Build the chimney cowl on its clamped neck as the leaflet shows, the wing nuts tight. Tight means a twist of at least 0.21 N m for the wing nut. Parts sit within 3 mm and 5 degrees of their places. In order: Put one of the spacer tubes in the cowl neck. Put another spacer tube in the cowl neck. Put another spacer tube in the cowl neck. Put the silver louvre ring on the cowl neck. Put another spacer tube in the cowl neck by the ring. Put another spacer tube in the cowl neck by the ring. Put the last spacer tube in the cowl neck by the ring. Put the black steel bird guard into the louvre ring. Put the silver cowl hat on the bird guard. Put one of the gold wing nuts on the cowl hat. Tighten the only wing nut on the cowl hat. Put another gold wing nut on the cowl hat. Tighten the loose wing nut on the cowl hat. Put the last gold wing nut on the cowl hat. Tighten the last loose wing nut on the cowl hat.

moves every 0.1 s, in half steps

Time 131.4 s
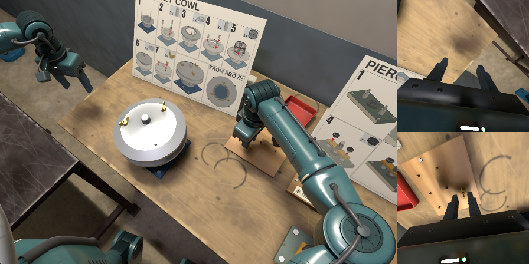C561 R528660329500600500431500428022e550597258 L399644371500600500402500522068e345580320

R500538500500498500500
R500530500
R500518500
R500510500
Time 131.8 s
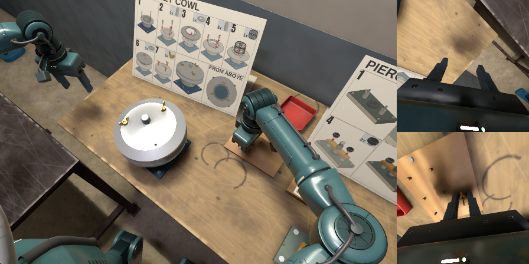C561 R528667329500600500432500427022e550601258 L399644371500600500402500522068e345580320

hold
hold
R500500500500500500487
hold
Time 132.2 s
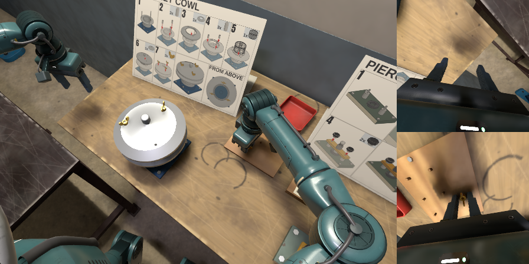C561 R528667329500600500432500427019e550601258 L399644371500600500402500522068e345580320

hold
hold
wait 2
R500488500
R496474499
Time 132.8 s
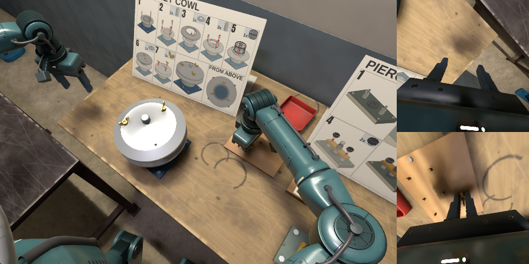C561 R528667329500600500432500427013e550601258 L399644371500600500402500522068e345580320

R486452498500494500500
R470436495500486500500
R451430490500476500500e495464505
R431432487500466500500e491460509
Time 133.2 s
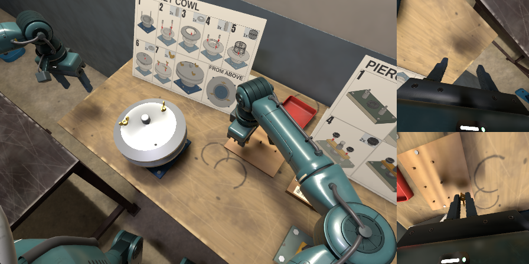C561 R523655328500600500439500421013e550595258 L399644371500600500402500522068e345580320

R419436485500462500500
R415440484498460502500
R415440484498460502500
R415440484500460500500
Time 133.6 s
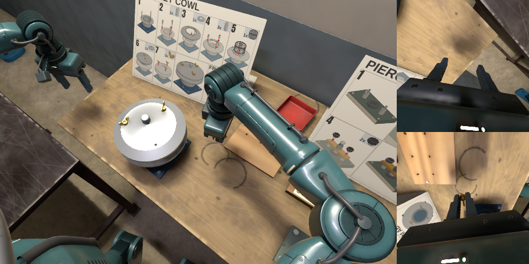C561 R506642325500600500463500407013e546589262 L399644371499600500402500522068e345579320

R415440484500460500500
R415442484500460500500
R413450484500462502500e463472529
R409460483500460502500e459472530
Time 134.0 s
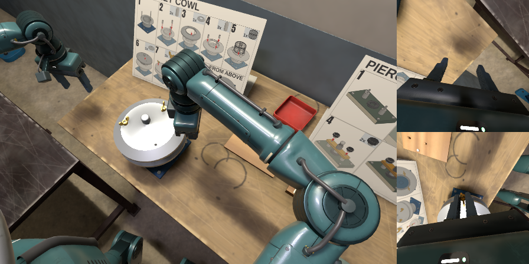C561 R488630321500600500491500400013e539583267 L399644371500600500402500522068e345579320

R406478483500460500500
R408494483500464500500
R426512484500472500500
R447524489500480502500
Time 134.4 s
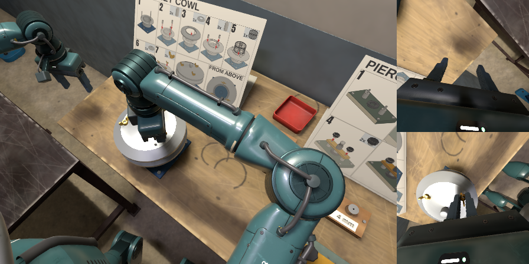C561 R470628318501600500517500401013e530581274 L399644371500600500402500522068e345579320

R472528496500488502500
R490522498
R500512500
R500504500
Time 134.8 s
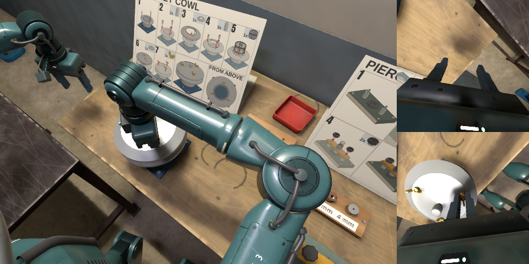C561 R466633317500600500522500403013e528583276 L399644371500600500402500522068e345579320

hold
R500500500
hold
R502504500
R500508500
R500512500
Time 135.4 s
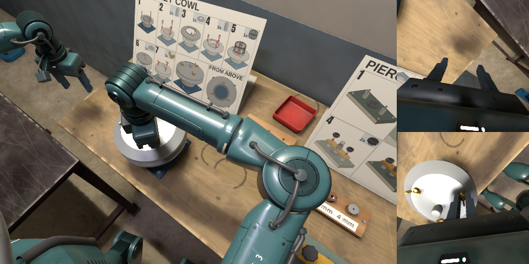C561 R466634317500600500522500402013e528584276 L399644371500600500402500522068e345579320

R500512500
hold
hold
hold
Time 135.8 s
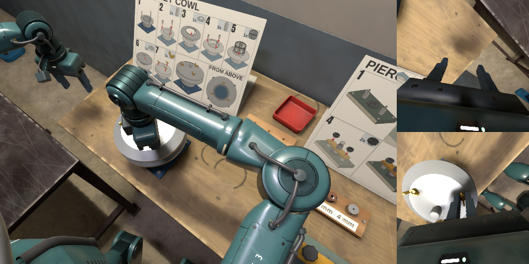C561 R466635317500600500522500402013e528585276 L399644371500600500402500522068e345579320

R500504500500520500500
R500502500500558500500
R500502500500586500500
R500502500500598500500
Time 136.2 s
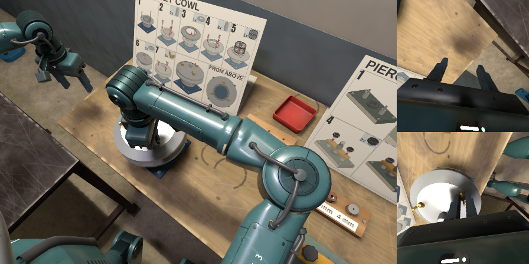C561 R466635317500600500479500402013e528584276 L399644371500600500402500522068e345579320

R500502500500598500500
R500502500498598500500
R500500500498596500500
R500502500500596500500
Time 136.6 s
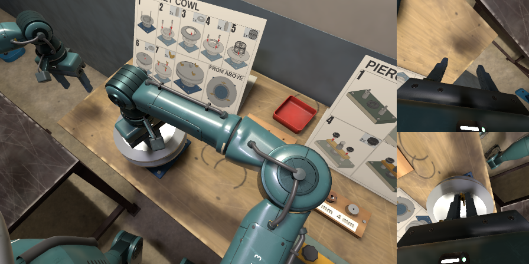C561 R466635317500600500421500438013e528583276 L399644371500600500402500522068e345579320

R500502500500598500500
R500502500500594502500
R500502500500562500500
R500502500500526500500
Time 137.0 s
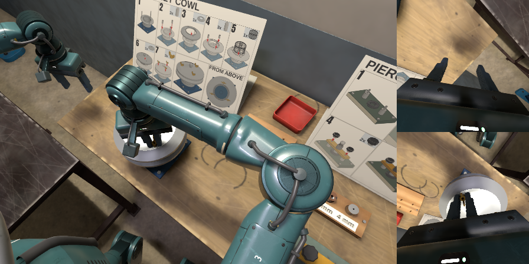C561 R466635317500600500401500487013e528581275 L399644371500600500402500522068e345579320

hold
hold
R500502500500498500521e500494498
hold
